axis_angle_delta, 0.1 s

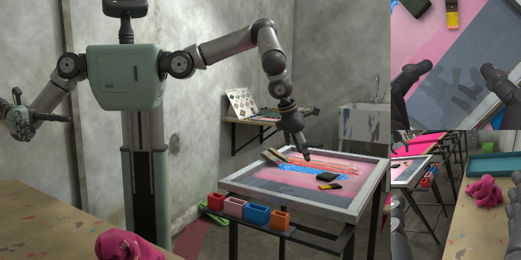R 492 -113 1159, 30 94 -17, 95 -32 -8, 126, tips 0 -75 145, 23 74 147, 0 74 147, -23 74 147. L 319 684 1038, -8 36 -93, 99 9 -5, 60, tips 0 41 145, 23 -101 130, 0 -37 147, -23 -101 130. Base. Camera 1366 466 1327, -97 -13 -20, -13 99 -2

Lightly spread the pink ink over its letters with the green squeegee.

right position: 0.0 0.0 0.0; rotation: 0.65 -0.70 0.30 0.1
left position: -2.3 2.8 -2.4; rotation: 0.14 0.22 0.97 14.3; gripper: 6.0; thumb: 0.0 -0.1 0.0; index: 0.0 -0.1 -0.1; middle: 0.0 0.0 0.0; ring: 0.0 -0.1 -0.1
base: 0.0 0.0 0.0
